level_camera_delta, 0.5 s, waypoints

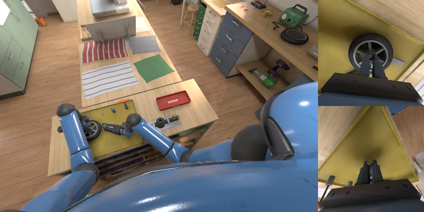R -206 803 296, -37 93 9, -22 1 -97, 13. L -445 782 312, 0 100 0, -54 -1 84, 13. Base. Camera 840, 0 86 52, 100 0 0

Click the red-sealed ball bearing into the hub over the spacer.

R497501504500501500487 L501499500500499500499 B500500500
